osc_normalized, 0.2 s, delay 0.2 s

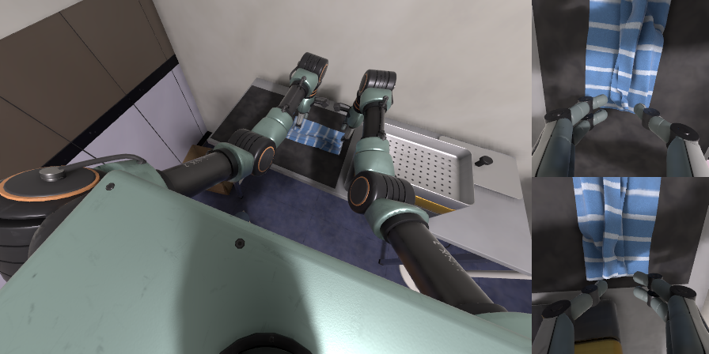R 671 -90 878, 15 0 -99, 99 1 15, 35, tips 0 -27 146, 12 26 146, -12 26 146. L 670 92 879, 14 0 -99, -99 -1 -14, 36, tips 0 27 146, 12 -25 146, -12 -26 146. Base. Camera 107 25 1427, 42 17 -89, 37 -93 0

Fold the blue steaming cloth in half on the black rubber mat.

[-0.021, 0.002, 0.020, 0.000, -0.006, 0.000, 0.44, 0.000, 0.000, 0.000, 0.000, 0.000, 0.000, 0.000, 0.000, 0.000, -0.018, 0.001, 0.015, -0.001, -0.006, 0.000, 0.43, 0.000, 0.000, 0.000, 0.000, 0.000, 0.000, 0.000, 0.000, 0.000, 0.000, 0.000, 0.000]
